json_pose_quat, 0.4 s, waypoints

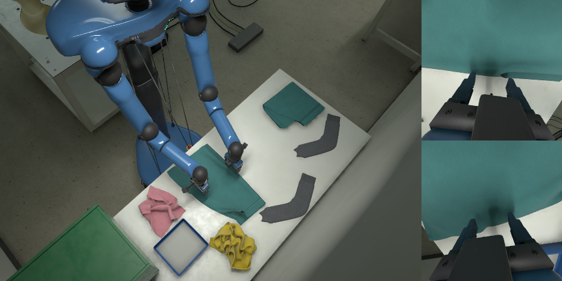R 537 -111 881, 0 0 -100, 100 10 0, 70. L 552 101 892, 1 0 -100, -100 1 -1, 70. Base. Camera 928 -422 2513, -32 30 -90, 63 77 3
{"right": {"position": [0.537, -0.111, 0.881], "rotation": [0.001, -0.672, -0.740, 0.000], "gripper": 0.070}, "left": {"position": [0.552, 0.101, 0.892], "rotation": [0.004, -0.702, 0.712, -0.003], "gripper": 0.070}, "base": [0.000, 0.000, 0.000]}

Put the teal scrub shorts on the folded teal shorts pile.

{"right": {"position": [0.550, -0.109, 0.875], "rotation": [0.002, -0.712, -0.702, 0.001]}, "left": {"position": [0.553, 0.092, 0.877], "rotation": [0.002, -0.702, 0.712, 0.002]}}
